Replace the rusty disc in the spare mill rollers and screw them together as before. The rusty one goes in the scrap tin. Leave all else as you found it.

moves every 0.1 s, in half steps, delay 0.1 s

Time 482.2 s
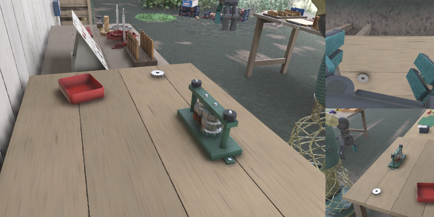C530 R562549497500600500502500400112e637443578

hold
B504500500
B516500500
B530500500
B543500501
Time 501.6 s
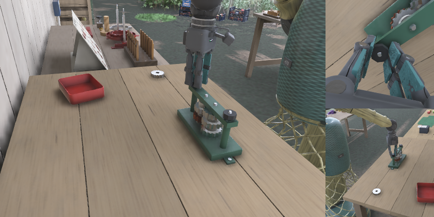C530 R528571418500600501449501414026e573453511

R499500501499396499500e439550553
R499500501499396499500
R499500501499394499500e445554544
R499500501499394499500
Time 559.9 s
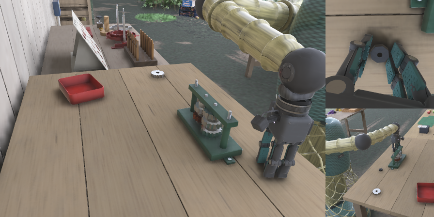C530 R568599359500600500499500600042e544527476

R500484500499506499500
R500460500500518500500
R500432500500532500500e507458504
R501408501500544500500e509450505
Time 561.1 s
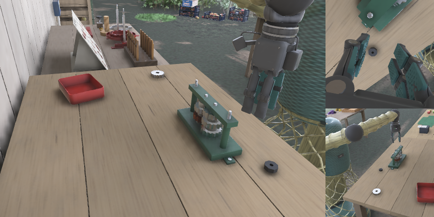C530 R556565373500600500571500570047e542505494

R430500577500550500500e481488578
R431502576500550500500e485488577
R444516562501538499500e486498561
R464542541501518499500e487514537
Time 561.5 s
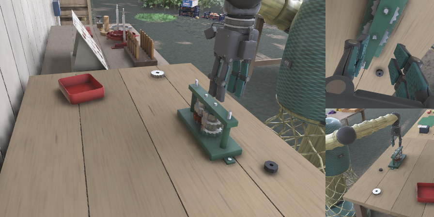C530 R541565390500600499592501539047e538503511

R482552519e488522516
R495542506501500501500e492522503
R500522500
R501510499
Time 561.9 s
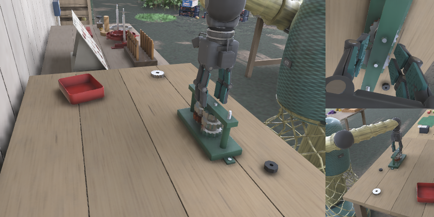C530 R535573396500600500595500531047e536507517

hold
hold
hold
R500498500500500500460
R500498500500500500460
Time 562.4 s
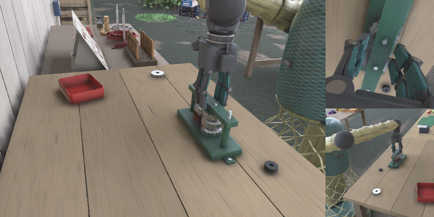C530 R535575396500600500595500531047e535507516

R500500500500500500460
R503500500500500500469
hold
hold
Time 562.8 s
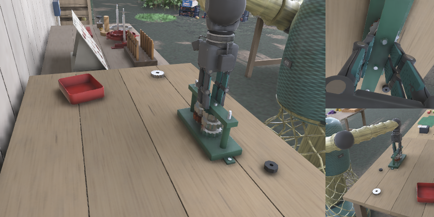C530 R535575396500600500595500531030e535507516

R500490500
R500472500
R500450500e509476503
R501434501e509474503
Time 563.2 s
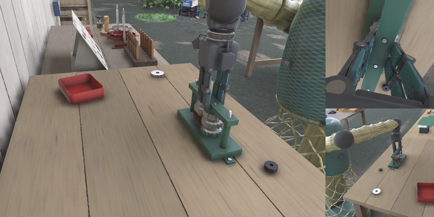C530 R535573396500600500595500531030e536506516

R480436495e510478495
R446454482e507492481
R419482473e502512469
R406508469e499524460
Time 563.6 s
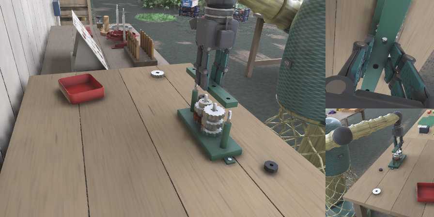C530 R530561394500600500595500531030e538502515

R420540474e495536465
R450572483e489544476
R474598492e486552489
R490608499e484552496
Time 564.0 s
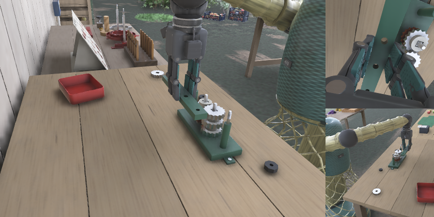C530 R514569389501600500595499531030e537509508

R500606500e486550498
R503594500e489546498
R503572500e491538497
R501546501500502500500
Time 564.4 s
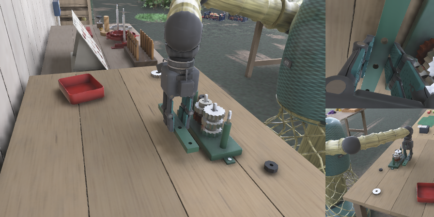C530 R513591389500600500595500531030e534520507

R500522500
R500508500
hold
hold
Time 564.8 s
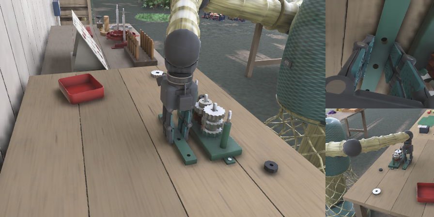C530 R513598389500600500595500530030e533524507

R501500501500500500514
hold
R500500500
hold
R500486500
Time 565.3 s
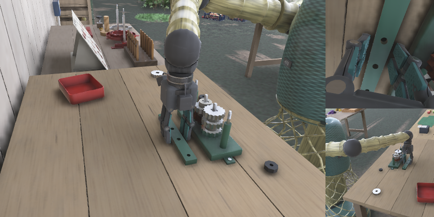C530 R513598389500600500595500530044e533524507

R500460500
R500428500e507466504
R501406501e509460503
R507398501500500500529e511454505
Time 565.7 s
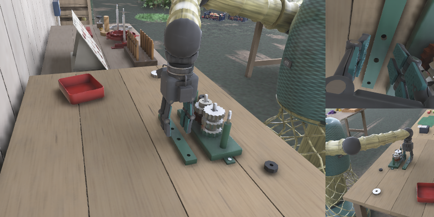C530 R513590389500600500595500530044e534519507

R521400501e514448502
R545416502e514450505
R574440504e512456511
R591472506e507468513
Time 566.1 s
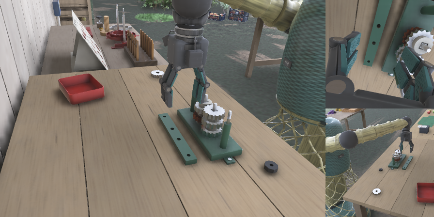C530 R518569389500600500595500530073e537508509

R595502504e505482510
R574536504e499502504
R537562502e493520499
R510566501e489530498
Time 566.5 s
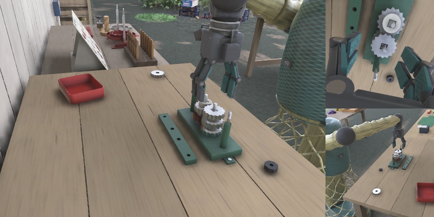C530 R536569390499600500595501530073e538504511

R501548501e491526497
R501526501e496514499
Re499506499
hold
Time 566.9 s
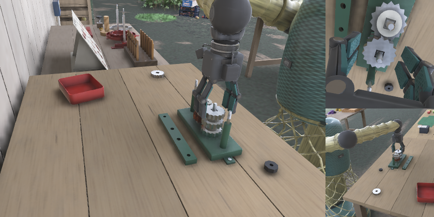C530 R537579390500600500595500530073e536509510

R499500499
hold
R500500500500500500460
R501500501500500500460
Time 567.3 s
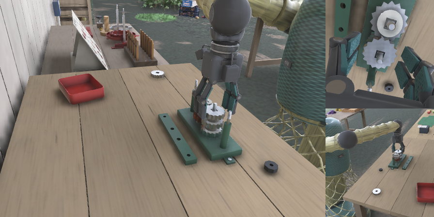C530 R537579390500600500595500530073e536509510

R501500501500500500460
R500500500500500500460
R500500500500500500490
R500500500500500500490
R500490500500500500490
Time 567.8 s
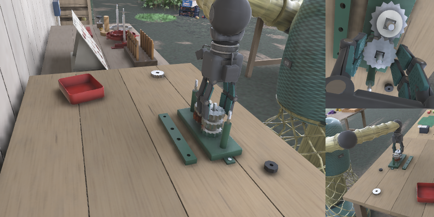C530 R537579390500600500595500530055e536509510

R500472500
R500450500e507478498
R501436499e508474500
R520440502e509474503
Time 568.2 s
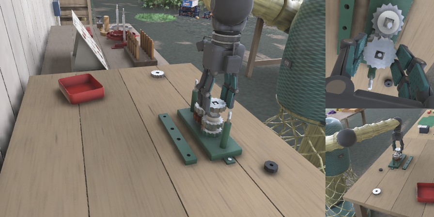C530 R537572390500600500595500530055e537506511

R553456511e510470510
R581478519e509472511
R595498521e507478510
R588528520e502494504
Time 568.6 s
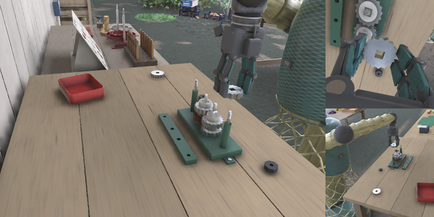C530 R547565392500600499595501530055e539500513

R570562516501500499500e494514497
R544588509e488532492
R521600504e485544486
R507596501e485546486
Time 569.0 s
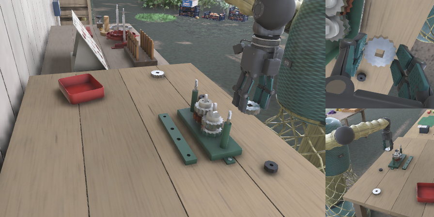C530 R563579395500600500595500530055e538502512

R501586501e488542489
R500566500e491532492
R500544500e494520495
R500522500
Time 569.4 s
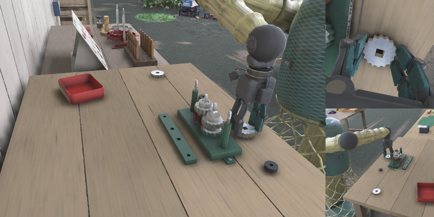C530 R563597395500600500595500530055e535511510

R501510501
hold
hold
R501512501500500500514
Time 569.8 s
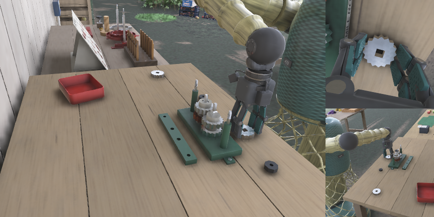C530 R563597395500600500595500530055e535512510

hold
hold
hold
R500482500
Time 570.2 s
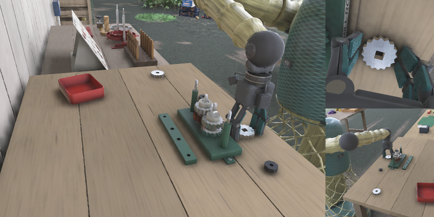C530 R563599396500600500595500530069e535512510

R500458500e506480505
R500430500e509470508
R500410500e512460511
R493400502e513454515
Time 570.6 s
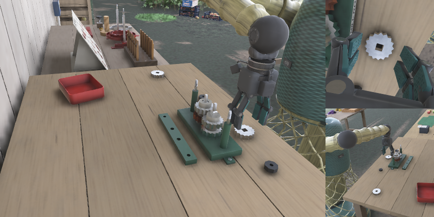C530 R563588396500600500595500530069e536508511

R486402503e513458515
R462414508501500499504e508470521
R434436515e502482527
R411462518500500500500e495498531
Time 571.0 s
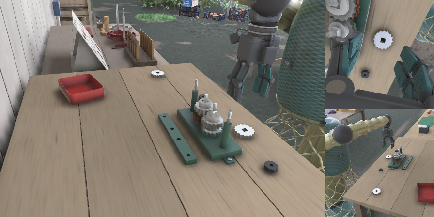C530 R557568397500600500595500530072e539500515

R403486518e491512527
R409512518e488522522
R425540515e486530515
R452562510e485536508
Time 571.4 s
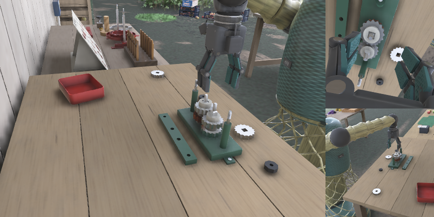C530 R538567401501600500595499530073e537502521

R480574503e486538500
R497566500e490530496
R503546500e494520495
R501524501e497510497
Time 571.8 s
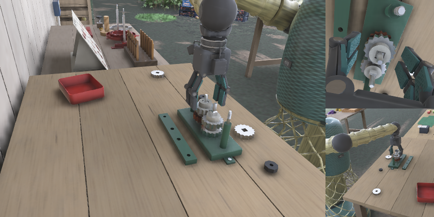C530 R533581402500600500595500530073e534509522

Re499506499
hold
hold
hold
R501500499500500500460
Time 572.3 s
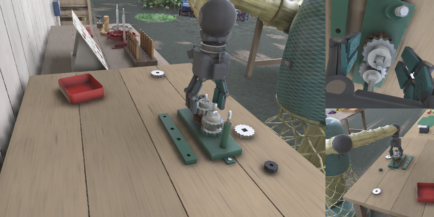C530 R533583402500600500595500530073e534511522

R500500500500500500460
R500500500500500500460
R500500500500500500460
R501500499500500500490
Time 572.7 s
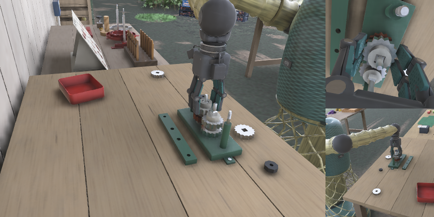C530 R533583402500600500595500530055e534511522

R501500499500500500490
R500486500500500500490
R500460500
R500434500e509470503
R500418500e510468504
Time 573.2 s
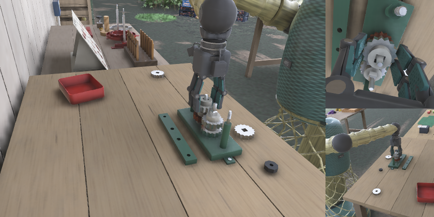C530 R533580402500600500595500530055e534508522

R517428508e512466508
R550450523e512464519
R576476533e508472529
R590498538e505480530
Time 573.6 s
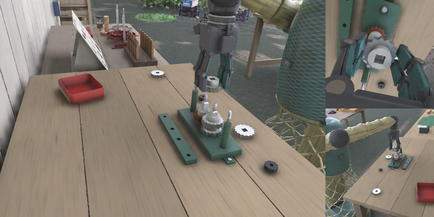C530 R538566404500600500595500530055e537501525

R583530534e499496521
R567562528e492516512
R543586519501498499500e487534502
R519598509e484544493
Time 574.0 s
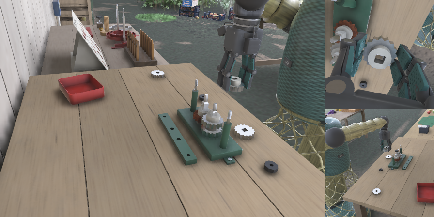C530 R555571411500600500595500530055e537500530

R506598503e484546488
R503588500e487542488
R503568500e490534490
R500542500e494522492
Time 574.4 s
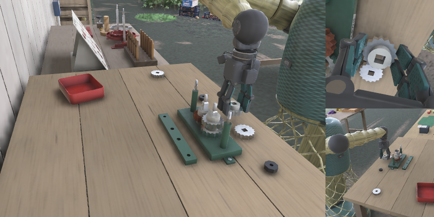C530 R558592412500600501595500531055e533509528

R500522500
hold
hold
R500500500500500500514
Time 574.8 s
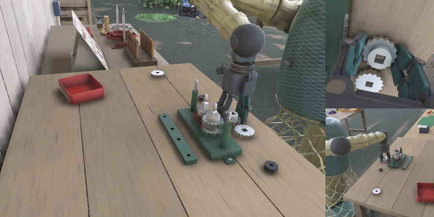C530 R558599412500600500595500531055e532512527

hold
hold
hold
R500494500
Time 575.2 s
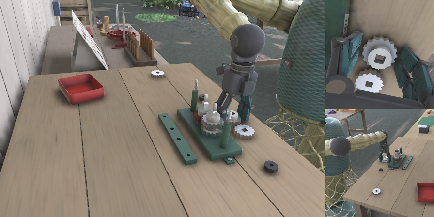C530 R558599412500600500595500531069e532512527

R500472500
R500442500e507474510
R500416500e512462511
R499402499e514456511
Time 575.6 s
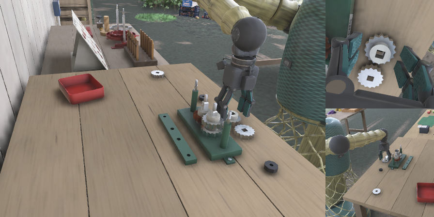C530 R558592412500600500595500531069e533509528

R491396489e517454502
R481404477500500500504e517460491
R460428454e513476466
R443456435e507496446
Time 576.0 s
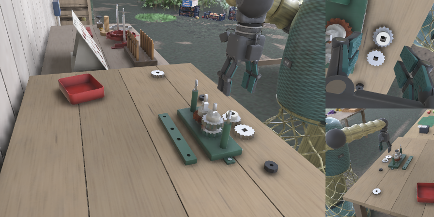C530 R555571410500600500595500531069e537500528

R431482421e505510431
R431502424e504520429
R447538442e498532443
R466572463e492542462
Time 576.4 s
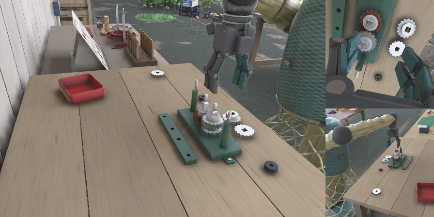C530 R542565395501600501595499531073e538501515

R482588481e488544478
R494584495e488538492
R501562501e491528497
R501538501e494520500
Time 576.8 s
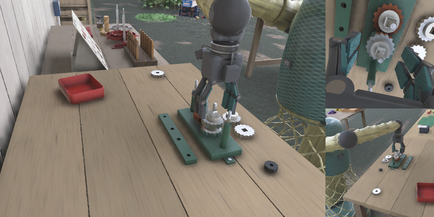C530 R537581390500600500595500531073e536510510

R500518500
hold
hold
hold
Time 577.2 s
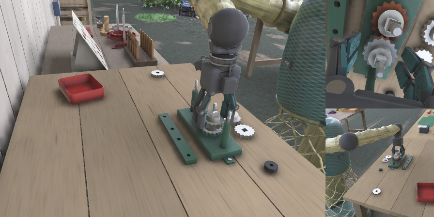C530 R537586390500600500595500531073e535512509

R500500500500500500460
R500500500500500500460
R500500500500500500460
R500500500500500500460
R500500500500500500490
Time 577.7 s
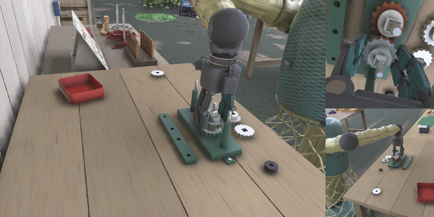C530 R537586390500600500595500531055e535512509

R500500500500500500490
R500482500500500500490
R501450501e506476503
R501420501e510464504
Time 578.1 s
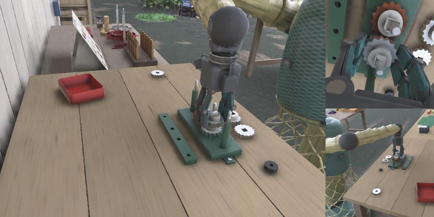C530 R537584390500600500595500531055e535512510

R501402501e514456502
R517414494e517458494
R548442482e518466481
R574472474e518474470
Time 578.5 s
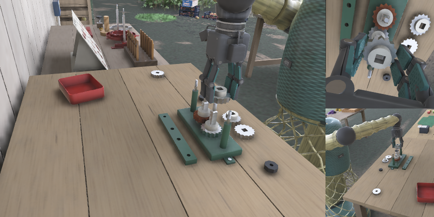C530 R540566389500600500595500531055e538503510

R590488469e519480463
R591506468e517488458
R588520468e514498456
R574542474e507510460
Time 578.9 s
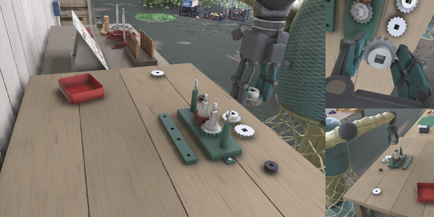C530 R559565382499600500595500531055e542499503

R552568483e500524467
R529588492e492538479
R511596497e490544482
R503590500e488542489
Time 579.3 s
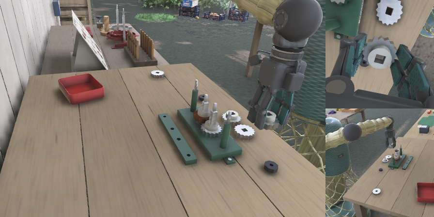C530 R568581379500600500595500531055e542503496

R500576500500502500500e491536489
R500558500e494528492
R501538501500500500500
R501520501
